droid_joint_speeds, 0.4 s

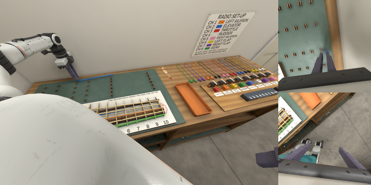R joints 131 60 -97 129 -56 98 -109, 296 -225 269, 0 0 -100, 0 -100 0, 128. L joints 80 87 -89 53 96 -83 101, 318 733 58, 0 -1 -100, 70 71 -1, 15. Torso joints 395. Base. Head 34 49. Camera 135 44 502, 55 37 -75, 56 -83 0

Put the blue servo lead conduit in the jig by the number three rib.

[0.00, 0.00, 0.00, 0.00, 0.00, 0.00, 0.00, 0.00, -0.02, -0.09, 0.01, -0.26, 0.02, 0.00, 0.09, 0.88, 0.000, 0.000, 0.000, 0.000, 0.00, 0.00]
